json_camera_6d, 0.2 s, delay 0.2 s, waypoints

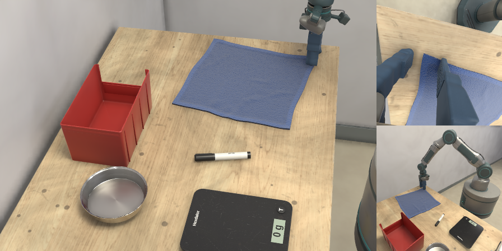R 355 -187 1566, 2 80 60, -31 57 -76, 50. Camera 1867, -5 -73 -68
{"arm": {"position": [0.355, -0.187, 1.566], "rotation": [0.949, 0.173, -0.263, -0.314, 0.572, -0.758], "gripper": 0.050}}

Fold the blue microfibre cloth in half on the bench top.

{"arm": {"position": [0.356, -0.178, 1.573], "rotation": [0.949, 0.173, -0.262, -0.313, 0.573, -0.757], "gripper": 0.050}}
